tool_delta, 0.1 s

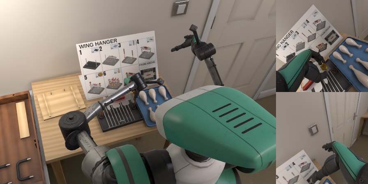R 265 827 1020, -61 64 47, 62 0 79, 96, tips 15 -12 123, 21 106 124, 4 106 125, -13 107 122, -28 104 102. L 67 1034 881, -1 100 1, 15 1 -99, 29, tips 15 -25 124, 24 -69 125, 7 -69 125, -10 -40 64, -21 -39 57. Base. Camera 1166, 6 76 65, 100 -8 0

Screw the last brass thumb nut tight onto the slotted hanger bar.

R500500500i500500500r500500500 L502499500500500500497t500499500i500501500m500502500r500499502l501500502 B500500500
